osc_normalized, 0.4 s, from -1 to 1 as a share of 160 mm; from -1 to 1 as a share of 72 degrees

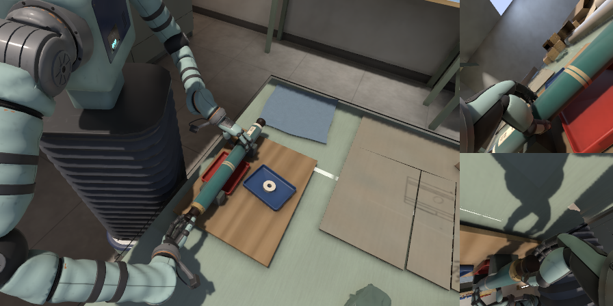R 242 -304 64, 50 87 0, -58 34 -74, 34, tips 12 15 105, 18 62 105, 3 61 105. L 390 -46 70, 37 -21 -90, -79 45 -43, 38, tips 12 -14 104, 17 -65 105, 3 -66 105. Base. Camera 337 -618 753, 2 63 -78, 100 1 3

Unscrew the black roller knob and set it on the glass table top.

[-0.005, 0.004, 0.001, -0.144, -0.259, -0.006, 0.66, 0.016, 0.185, -0.069, -0.007, -0.123, -0.038, 0.006, -0.054, -0.020, 0.002, 0.001, 0.000, 0.000, 0.000, 0.000, 0.41, 0.000, 0.000, 0.000, 0.000, 0.000, 0.000, 0.000, 0.000, 0.000, 0.000, 0.000, 0.000]
